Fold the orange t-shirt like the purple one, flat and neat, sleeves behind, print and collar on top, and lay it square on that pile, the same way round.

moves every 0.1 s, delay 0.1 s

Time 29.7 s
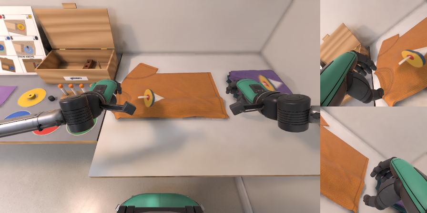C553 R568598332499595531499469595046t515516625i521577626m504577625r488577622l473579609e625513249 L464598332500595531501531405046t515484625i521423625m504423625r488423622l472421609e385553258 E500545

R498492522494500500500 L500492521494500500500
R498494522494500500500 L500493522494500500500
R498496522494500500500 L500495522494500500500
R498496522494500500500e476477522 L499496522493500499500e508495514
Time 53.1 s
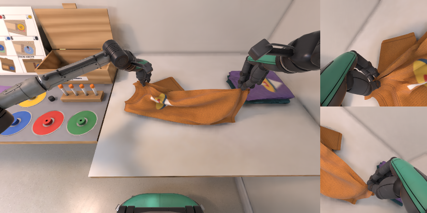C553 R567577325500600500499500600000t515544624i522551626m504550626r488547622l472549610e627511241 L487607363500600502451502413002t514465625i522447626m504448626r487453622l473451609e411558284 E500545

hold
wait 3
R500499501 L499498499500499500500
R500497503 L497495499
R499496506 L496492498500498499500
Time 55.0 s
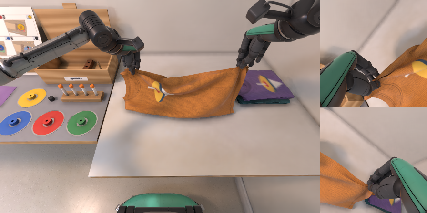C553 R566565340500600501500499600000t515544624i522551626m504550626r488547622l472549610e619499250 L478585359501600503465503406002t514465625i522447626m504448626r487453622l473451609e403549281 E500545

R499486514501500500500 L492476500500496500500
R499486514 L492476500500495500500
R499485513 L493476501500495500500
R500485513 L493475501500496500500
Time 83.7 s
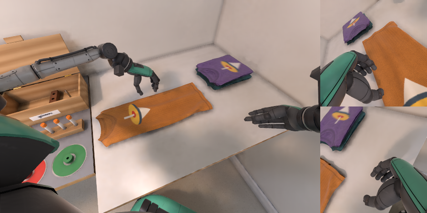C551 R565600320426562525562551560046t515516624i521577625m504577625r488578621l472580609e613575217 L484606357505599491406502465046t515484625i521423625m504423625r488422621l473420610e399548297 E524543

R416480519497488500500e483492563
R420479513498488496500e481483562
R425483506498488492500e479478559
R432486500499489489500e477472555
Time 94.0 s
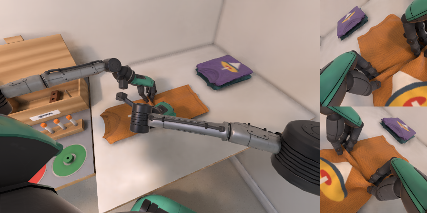C551 R495617327488598515564496577002t515538625i521554627m504556625r488548622l472550609e565565269 L485617356506599491407503464004t516466625i521446626m504448626r488453622l472451609e400551297 E524543

R501482499499500501500 L500481500
R501481499499500501500 L500480500
R501481500499500502500 L499481501499499501500
R500482500e504488504 L499481501
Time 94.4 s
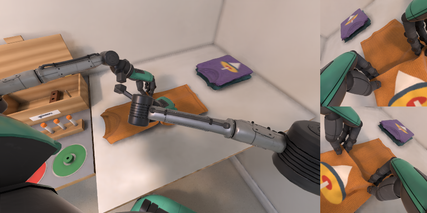C551 R495609327486598514564498577002t515538625i521554627m504556625r488548622l472550609e566564270 L484610356505599491407501463003t516466625i521446626m504448626r488453622l472451609e399549297 E524543

R500481500499500501500e503487505 L500481500
R500482499499499501500e503489504 L500482500500500501500
R500485499 L500485500
R501489500 L500489500
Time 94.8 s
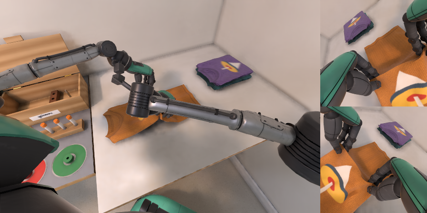C551 R496602326484598513564500577002t515538625i521554627m504556625r488548622l472550609e568559271 L484602356504599491407500463003t516466625i521446626m504448626r488453622l472451609e398547297 E524543

L500494500
R500498500
L500500500
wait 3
R500498500 L500498500
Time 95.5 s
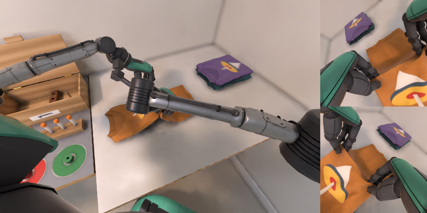C551 R496601327484598513564500577002t515538625i521554627m504556625r488548622l472550609e568559272 L484601356504599490407500463003t516466625i521446626m504448626r488453622l472451609e398547297 E524543

R499496500 L500496500500499500500
R499493500e501494501 L500493500
R500491500e502490503 L500491500
R500489500e503487503 L500489500500500501500
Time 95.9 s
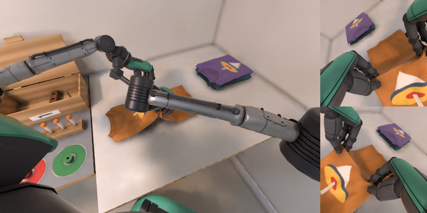C551 R495598327484598513564500577002t515538625i521554627m504556625r488548622l472550609e568557272 L484599357504599491408500462003t516466625i521446626m504448626r488453622l472451609e398546297 E524543

R500488500500499501500e503486503 L500488499
R500485501501499501500e503482504 L501484500500499501500
R500484500501499500500e504479504 L500483500
R500482499e502481504 L500482500500499501500
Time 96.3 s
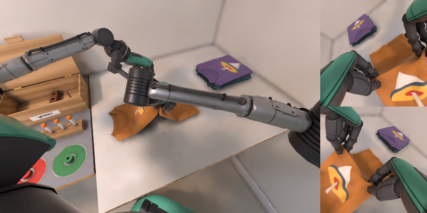C551 R495593327484598514563500578002t515538625i521554627m504556625r488548622l472550609e569550274 L484593356503599490408499461003t515466625i521447626m504448626r488453622l472451609e398545297 E524543

R500480500500499500500e503480503 L500480500
R500480500e503479502 L500481499500500501500
R501479500501499500500e502480502 L500480500500500501500
R500479499501499500500e503479501 L501480500501499501500
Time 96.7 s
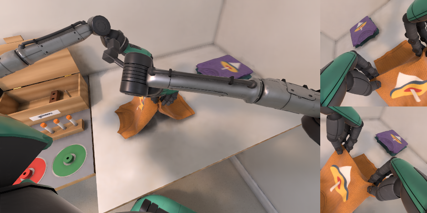C551 R496585327484598514562499578002t515538625i521554627m504556625r488548622l472550609e570542275 L484585357502600491408498461004t515466625i521447626m504448626r488453622l472451609e398543297 E524543

R500480499501499500500e502478501 L501481500
R500479500501499500500e502479500 L500479500
R500480500e502480499 L499480500500500501500
R500480501500499501500e501479499 L500480500500499501500
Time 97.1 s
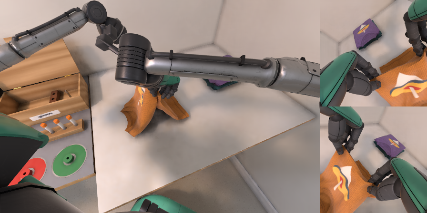C551 R495577327483597515561498579002t515538625i521554627m504556625r488548622l472550609e570533275 L484577357501600492408498460004t515466625i521447626m504448626r488453622l472451609e399542298 E524543

R500479501501499501500e503479498 L500480501500499501500
R500480501501498500500e501479498 L500480501
R500479501e501478497 L501479501500500501500
R500480501e500480497 L500480501500499502500
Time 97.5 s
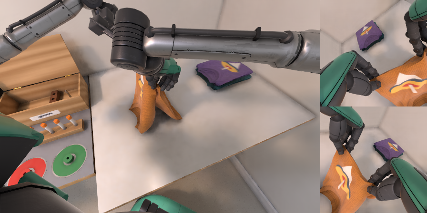C551 R495569327483597516559498580002t515538625i521554627m504556625r488548622l472550609e571524274 L484569357500600492409497459004t515466625i521447626m504448626r488453622l472451609e400541300 E524543

R499480501501499500500e500479496 L499480502
R499480502e498479496 L499480503501499501500
R499480503501499500500e499483496 L500480503
R499481504e499488497 L499481504
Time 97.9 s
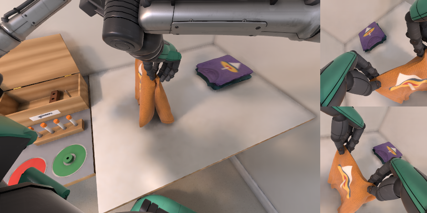C551 R495561328483597516559497581002t515538625i521554627m504556625r488548622l472550609e570517273 L484561358498600493409495458004t515466625i521447626m504448626r488453622l472451609e402540302 E524543

R498480506501499501500e497484496 L498481505500499501500e503497503
R498482508e496482495 L498483507
R498483509501499500500e495485496 L498483510
R497485512501498500500e493492499 L497485513500500501500
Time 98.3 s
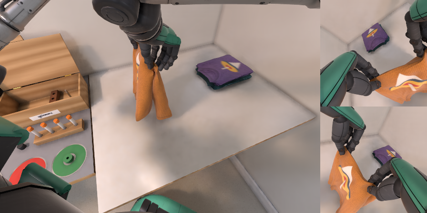C551 R494554331482597517558496581002t515538625i521554627m504556625r488548622l472550609e568510271 L483554361498600492410495457004t515466625i521447626m504448626r488453622l472451609e405538304 E524543

R496487514 L496487515501499502500
R495492516 L495492516
R495495517501499500500 L495495516
R496496517 L495497517
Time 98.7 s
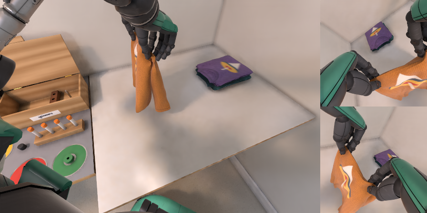C551 R493551338482597517556496582002t515539625i521555627m504556625r488548622l472550609e565510272 L481551368496600493410493456004t515466625i521447626m504448626r488453622l472451609e409537308 E524543

R496497516501499500500 L496497516501499501500
R497498514 L496498514
R497499512 L497499512
R498500510501500500500 L497500511
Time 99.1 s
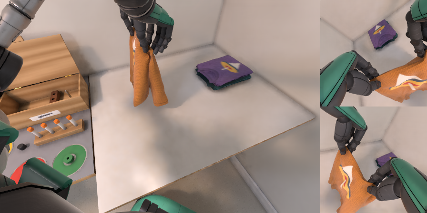C551 R491550344482597518556495583002t515539625i521555627m504556625r488548622l472550609e561511273 L479550374495600494411493456004t515466625i521447626m504448626r488453622l472451609e412537310 E524543

R497500509 L498500509501500501500
R498500507501499500500 L498499507
R499499505 L498499505
hold
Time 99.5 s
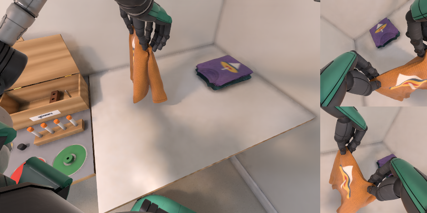C551 R490550347482597519555494583002t515539625i521555627m504556626r488548622l472550609e559512273 L479550377495600494411493456004t515466625i521447626m504448626r488453622l472451609e414536311 E524543

hold
hold
hold
hold
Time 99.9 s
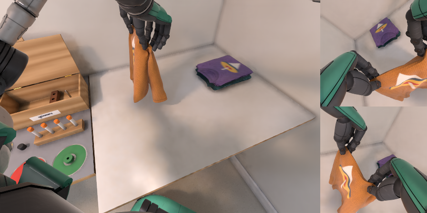C551 R490550348482597519555494583002t515539625i521555627m504556626r488548622l472550609e559512273 L478550377495600494411493456004t515466625i521447626m504448626r488453622l472451609e414536311 E524543

L501499500
hold
hold
hold
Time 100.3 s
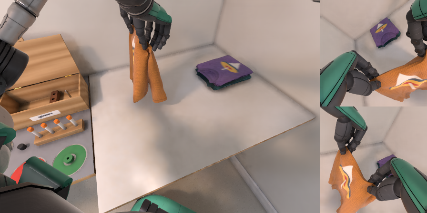C551 R490550348482597519555494583002t515539625i521555627m504556626r488548622l472550609e559512273 L479550377495600494411493456004t515466625i521447626m504448626r488453622l472451609e414536311 E524543

R500499499
hold
hold
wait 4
B502498499
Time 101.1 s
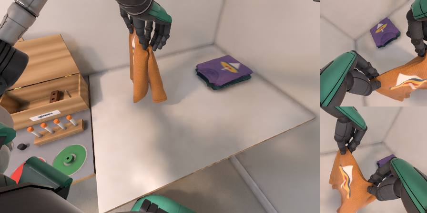C551 R490550347482597519555494583002t515539625i521555627m504556626r488548622l472550609e559512273 L479550377495600494411493456004t515466625i521447626m504448626r488453622l472451609e414536311 E524543

B506494499
B513487499
R503500501500500501500 L503500500 B520480499
B526473499
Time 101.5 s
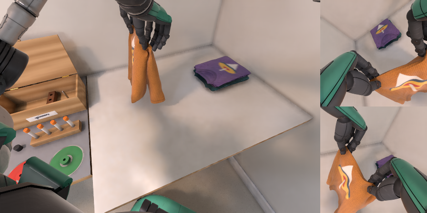C551 R490550348482597519555494583002t515539625i521555627m504556626r488548622l472550609e560512274 L479550377495600495411493456004t515466625i521447626m504448626r488453622l472451609e415536311 E524543

B531468499
B535464498
B538462498
B539461498
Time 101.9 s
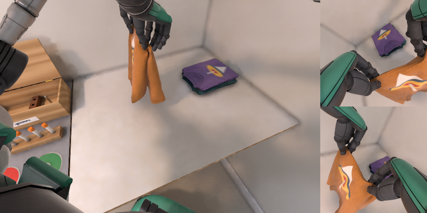C551 R490550348481596519555494583002t515539625i521555627m504556626r488548622l472550609e559512273 L479550377495600494411493456004t515466625i521447626m504448626r488453622l472451609e414536311 E524543

B539461498
B537462498
R500499499 B533465498
B529470499
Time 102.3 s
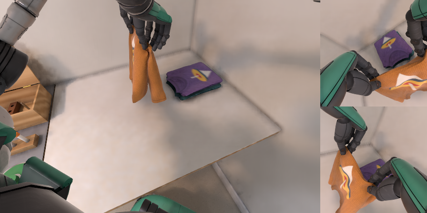C551 R490550347481596519555495583002t515539625i521555627m504556626r488548622l472550609e558512273 L479550377494600494411492456004t515466625i521447626m504448626r488453622l472451609e414536310 E524543

B523476499
B517483499
B510490499
hold
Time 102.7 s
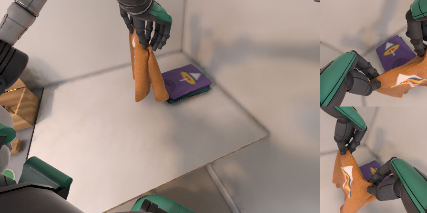C551 R490550347481596519555495583002t515539625i521555627m504556626r488548622l472550609e558512273 L479550377494600494411492456004t515466625i521447626m504448626r488453622l472451609e413536311 E524543

hold
hold
hold
hold
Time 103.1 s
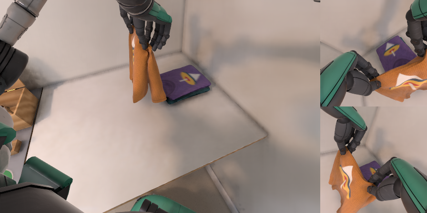C551 R490550347481596519555494583002t515539625i521555627m504556626r488548622l472550609e559512273 L479550377495600494411493456004t515466625i521447626m504448626r488453622l472451609e415536311 E524543

hold
hold
hold
hold
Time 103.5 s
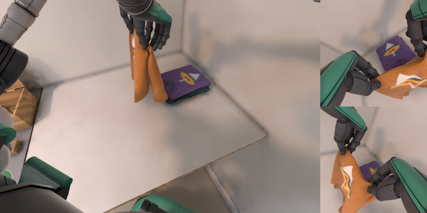C551 R490550347481596519555494583002t515539625i521555627m504556626r488548622l472550609e559512273 L479550377495600494411493456004t515466625i521447626m504448626r488453622l472451609e414536311 E524543

hold
hold
hold
hold
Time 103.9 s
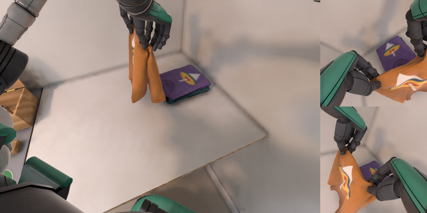C551 R490550347481596519555494583002t515539625i521555627m504556626r488548622l472550609e559512273 L479550377495600494411493456004t515466625i521447626m504448626r488453622l472451609e414536311 E524543

hold
hold
hold
hold
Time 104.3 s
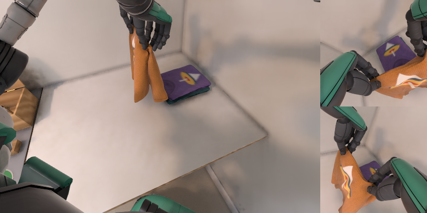C551 R490550347481596519555494583002t515539625i521555627m504556626r488548622l472550609e559512273 L479550377495600494411493456004t515466625i521447626m504448626r488453622l472451609e414536311 E524543

hold
hold
hold
hold
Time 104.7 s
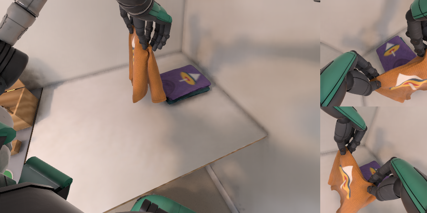C551 R490550347481596519555494583002t515539625i521555627m504556626r488548622l472550609e559512273 L479550377495600494411493456004t515466625i521447626m504448626r488453622l472451609e414536311 E524543

hold
hold
hold
hold
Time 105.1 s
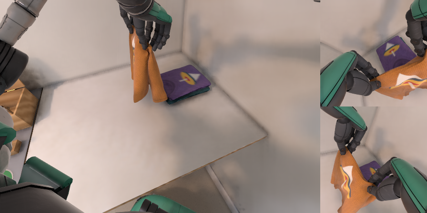C551 R490550347481596519555494583002t515539625i521555627m504556626r488548622l472550609e559512273 L479550377495600494411493456004t515466625i521447626m504448626r488453622l472451609e414536311 E524543

hold
hold
hold
hold
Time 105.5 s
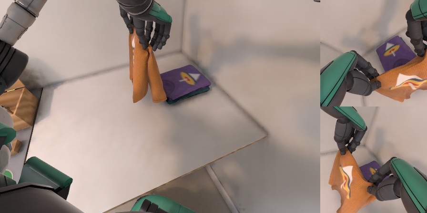C551 R490550347481596519555494583002t515539625i521555627m504556626r488548622l472550609e559512273 L479550377495600494411493456004t515466625i521447626m504448626r488453622l472451609e414536311 E524543

hold
hold
hold
hold
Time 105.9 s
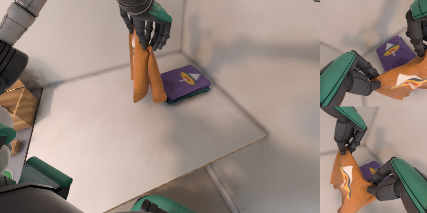C551 R490550347481596519555494583002t515539625i521555627m504556626r488548622l472550609e559512273 L479550377495600494411493456004t515466625i521447626m504448626r488453622l472451609e414536311 E524543

R500501501 L499501501
R499503503 L498503502
R499506505501499500500 L498505504501499500500
R498508505501498499500 L497507505501498499500
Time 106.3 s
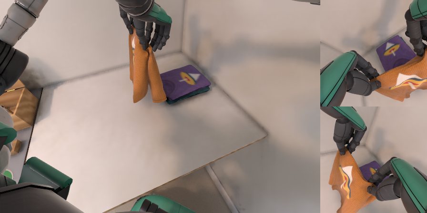C551 R490551349481596519555494583002t515539625i521555627m504556626r488548622l472550609e558513273 L478551378495600495411493455004t515466625i521447626m504448626r488453622l472451609e414537311 E524543

R499508506 L497508506
R500509506501499499500 L498509506501499499500
R501509506501499499500 L499509505501499499500
R502510505 L500509505501498499500
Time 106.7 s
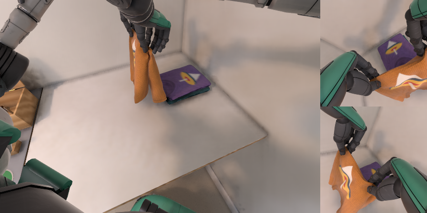C551 R490555351482596520553492584002t515539625i521555627m504556626r488548622l472550609e558515274 L477555380496600496412495454004t515466625i521447626m504448626r488453622l472451609e413538310 E524543

R503509505501499500500 L500509504
R504509504501498500500 L501509503501499500500
R503507503 L502507502501499500500
R503505501501499499500 L502505501
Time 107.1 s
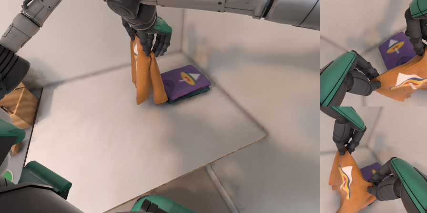C551 R491559353482596520551492586002t515539625i521555627m504556626r488548622l472550609e559517275 L478559382497600497412496452004t515466625i521447626m504448626r488453622l472451609e413539310 E524543

hold
hold
R500499500
hold
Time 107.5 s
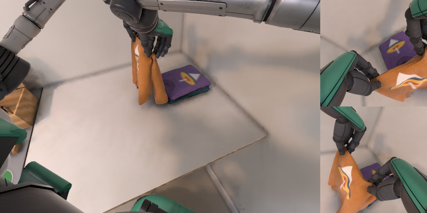C551 R491559353483596521551490586002t515539625i521555627m504556626r488548622l472550609e559517275 L478559382497600497413496452004t515466625i521447626m504448626r488453622l472451609e413540310 E524543

hold
hold
hold
hold
hold
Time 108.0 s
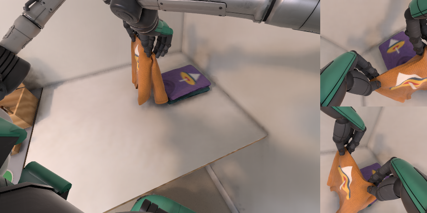C551 R491559353483596521551491586002t515539625i521555627m504556626r488548622l472550609e559517275 L478559382497600497413496452004t515466625i521447626m504448626r488453622l472451609e413540310 E524543

hold
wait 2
B504497500
B511489500
B519481500
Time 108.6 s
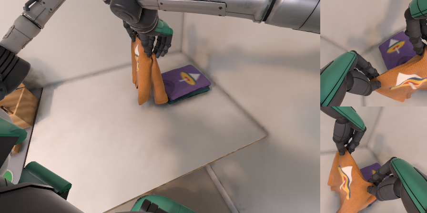C551 R492559353483596521551490586002t515539625i521555627m504556626r488548622l472550609e561517276 L478559382497600497413496452004t515466625i521447626m504448626r488453622l472451609e415540311 E524543

B523478500
L506500501 B522480500
B514487500
R495499498500500500500
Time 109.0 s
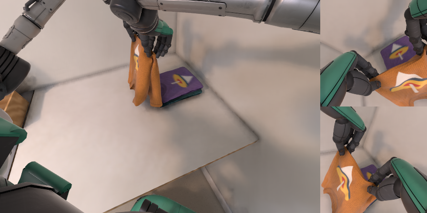C551 R491560353482596521551491585002t515539625i521555627m504556626r488548622l472550609e558517274 L478560382496600497413495452004t515466625i521447626m504448626r488453622l472451609e412540309 E524543

hold
hold
hold
L504501501500500500500
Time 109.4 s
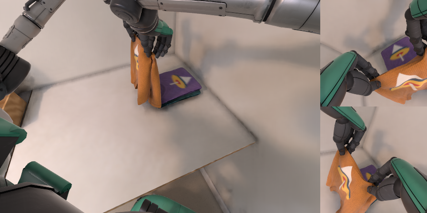C551 R491559353483596521551490586002t515539625i521555627m504556626r488548622l472550609e560517275 L478559382497600497413496452004t515466625i521447626m504448626r488453622l472451609e414540310 E524543

hold
hold
hold
hold
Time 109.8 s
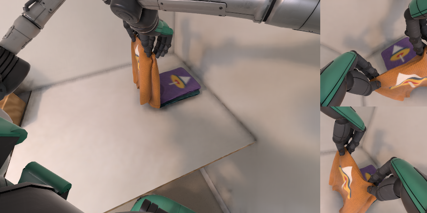C551 R491559353483596521551491585002t515539625i521555627m504556626r488548622l472550609e559517275 L478559382497600497413496452004t515466625i521447626m504448626r488453622l472451609e413540310 E524543

hold
hold
hold
hold
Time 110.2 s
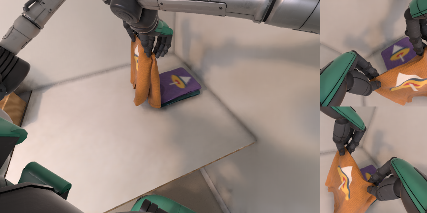C551 R491559353483596521551491585002t515539625i521555627m504556626r488548622l472550609e559517275 L478559382497600497413496452004t515466625i521447626m504448626r488453622l472451609e413540310 E524543

hold
hold
hold
hold
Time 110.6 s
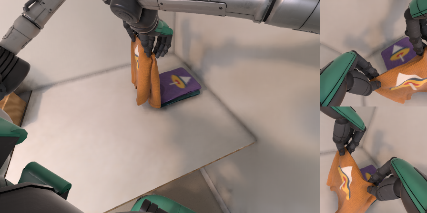C551 R491559353483596521551491585002t515539625i521555627m504556626r488548622l472550609e559517275 L478559382497600497413496452004t515466625i521447626m504448626r488453622l472451609e413540310 E524543

hold
hold
hold
hold
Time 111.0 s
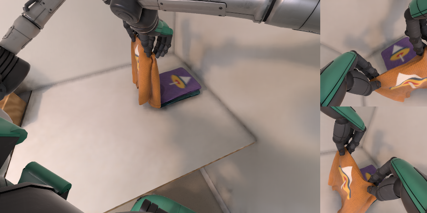C551 R491559353483596521551491585002t515539625i521555627m504556626r488548622l472550609e559517275 L478559382497600497413496452004t515466625i521447626m504448626r488453622l472451609e413540310 E524543

hold
hold
hold
hold
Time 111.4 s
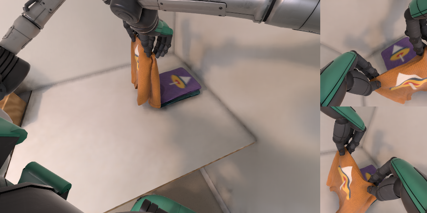C551 R491559353483596521551491585002t515539625i521555627m504556626r488548622l472550609e559517275 L478559382497600497413496452004t515466625i521447626m504448626r488453622l472451609e413540310 E524543

hold
hold
hold
hold
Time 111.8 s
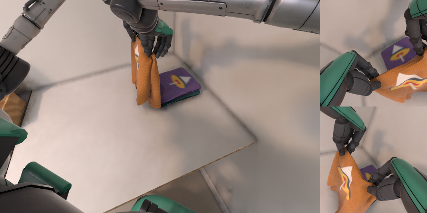C551 R491559353483596521551491585002t515539625i521555627m504556626r488548622l472550609e559517275 L478559382497600497413496452004t515466625i521447626m504448626r488453622l472451609e413540310 E524543

hold
hold
hold
hold
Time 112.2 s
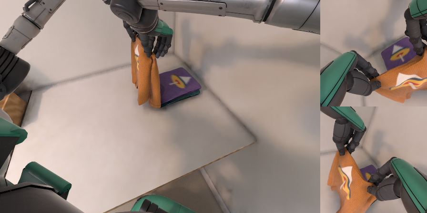C551 R491559353483596521551491585002t515539625i521555627m504556626r488548622l472550609e559517275 L478559382497600497413496452004t515466625i521447626m504448626r488453622l472451609e413540310 E524543

hold
hold
hold
hold
